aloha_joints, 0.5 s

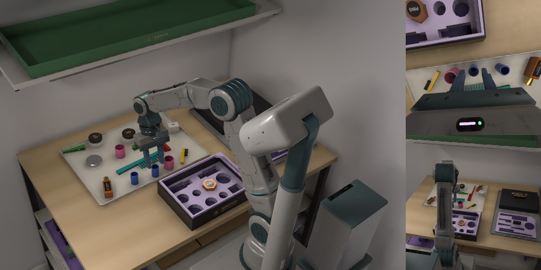R joints -5 27 8 97 0 68 17, 522 106 66, -20 2 -98, 7 100 0, 39. Torso joints 355. Base. Camera -473 721 1145, 60 -49 -63, -61 -79 4
[-0.090, 0.472, 0.144, 1.690, -0.002, 1.181, 0.298, 0.35, 0.355, 0.000, 0.000, 0.000]

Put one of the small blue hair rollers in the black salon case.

[-0.092, 0.507, 0.141, 1.720, -0.006, 1.116, 0.297, 0.35, 0.355, 0.000, 0.000, 0.000]
